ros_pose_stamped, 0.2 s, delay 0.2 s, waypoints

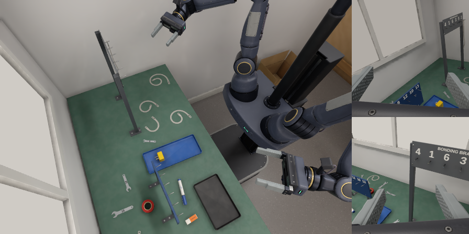R 446 -394 527, 87 42 -26, 45 -88 11, 75. L 420 280 529, 72 -70 -7, -68 -67 -30, 110. Base. Camera 735 328 1144, -23 -45 -86, -89 45 0
right_pose: {position: {x: 0.4464, y: -0.3941, z: 0.5265}, orientation: {x: -0.763, y: -0.218, z: -0.600, w: 0.102}}
right_gripper: {position: 0.0750}
left_pose: {position: {x: 0.4200, y: 0.2805, z: 0.5293}, orientation: {x: 0.628, y: -0.375, z: 0.663, w: 0.157}}
left_gripper: {position: 0.1100}
base: {forward: 0.0000, left: 0.0000, turn_left: 0.000}

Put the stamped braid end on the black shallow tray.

right_pose: {position: {x: 0.5122, y: -0.4649, z: 0.5241}, orientation: {x: -0.837, y: -0.117, z: -0.532, w: 0.049}}
right_gripper: {position: 0.0539}
left_pose: {position: {x: 0.4201, y: 0.2807, z: 0.5293}, orientation: {x: 0.628, y: -0.375, z: 0.664, w: 0.157}}
base: {forward: -0.0005, left: -0.0002, turn_left: 0.000}
